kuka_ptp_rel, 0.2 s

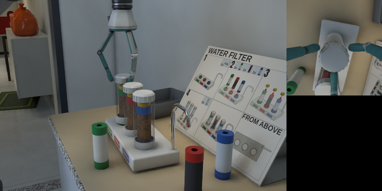R joints 141 49 -115 123 119 -84 86, 492 -189 188, 0 0 -100, 94 -34 -1, 63, tips 0 -38 199, 33 19 200, -33 18 199. Torso joints 265. Base. Camera 235 -1075 409, 32 90 -29, 94 -34 -1

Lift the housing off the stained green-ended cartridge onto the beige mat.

PTP_REL {A1 2.44, A2 -1.20, A3 -3.17, A4 -0.06, A5 1.09, A6 2.02, A7 23.09}
GRIP(63.3)
